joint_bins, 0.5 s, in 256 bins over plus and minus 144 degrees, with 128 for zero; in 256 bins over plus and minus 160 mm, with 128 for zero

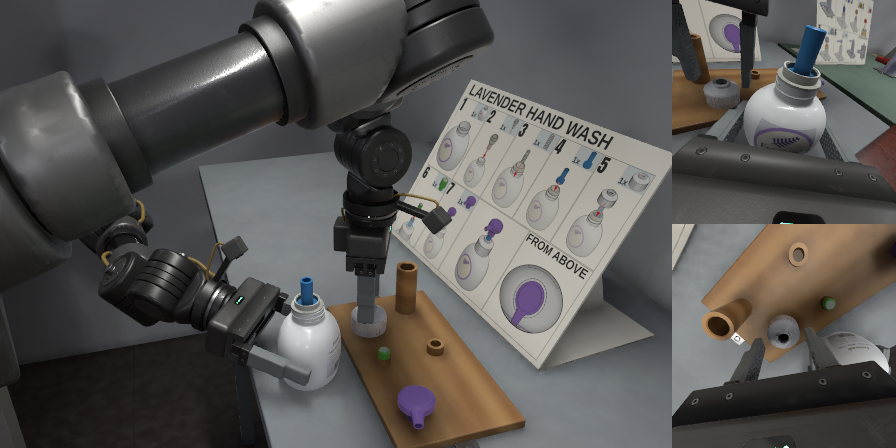R joints 108 10 -122 93 -60 17 -145, 540 -107 57, -1 0 -100, -66 -75 0, 57. L joints 41 14 -94 115 32 -47 -150, 439 -135 38, 62 -74 -26, -77 -64 0, 91. Torso joints 704. Base. Camera 145 -658 500, 48 76 -44, 85 -53 -1

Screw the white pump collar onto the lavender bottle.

126 128 127 127 129 127 128 131 128 128 128 128 128 128 128 190 128 128 128 128
